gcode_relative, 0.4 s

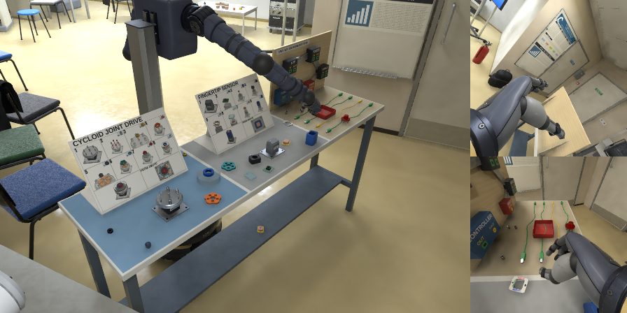R 494 -529 108, 19 56 -81, 95 -32 0, 17, tips 15 24 125, 15 69 125, 7 44 74, -10 40 66, -21 39 60. L 461 166 465, 35 -93 -7, -94 -35 -6, 96, tips 15 12 123, 21 -106 124, 4 -106 125, -13 -107 122, -28 -104 102. Base. Camera -989 -1481 963, 59 59 -56, 71 -70 1

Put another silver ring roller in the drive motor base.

T1 G91 G1 X36.3 Y81.7 Z-19.7 A0.1 B-0.1 C8.4 S17.4
